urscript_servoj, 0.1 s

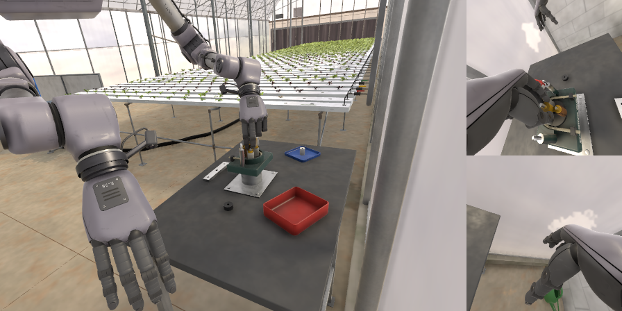R joints 29 -15 54 160 48 -168, 623 -6 134, 0 0 -100, 100 0 0, 96, tips 15 -12 123, 26 105 124, 5 106 125, -16 106 122, -40 102 103. L joints -21 37 109 51 -50 -28, 361 378 137, 0 0 -100, -84 54 0, 19, tips 15 -30 125, 22 -64 126, 5 -64 126, -11 -40 66, -27 -38 59. Torso joints 700. Camera 928 -34 412, -77 48 -41, 56 83 -8
servoj([0.5093, -0.2593, 0.9447, 2.7914, 0.8348, -2.9375]) # right
rq_move(0) # right
set_thumb([0.015, -0.012, 0.123]) # right
set_index([0.026, 0.105, 0.124]) # right
set_middle([0.005, 0.106, 0.125]) # right
set_ring([-0.016, 0.106, 0.122]) # right
set_little([-0.040, 0.102, 0.103]) # right
servoj([-0.3708, 0.6496, 1.9022, 0.8888, -0.8796, -0.4915]) # left
rq_move(204) # left
set_thumb([0.015, -0.030, 0.125]) # left
set_index([0.022, -0.064, 0.126]) # left
set_middle([0.005, -0.064, 0.126]) # left
set_ring([-0.011, -0.040, 0.066]) # left
set_little([-0.027, -0.038, 0.059]) # left
set_torso([0.700])

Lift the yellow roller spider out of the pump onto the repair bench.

rq_move(251) # left
set_thumb([0.015, -0.034, 0.124]) # left
set_index([0.022, -0.059, 0.125]) # left
set_middle([0.005, -0.060, 0.125]) # left
set_ring([-0.012, -0.040, 0.065]) # left
set_little([-0.028, -0.037, 0.058]) # left
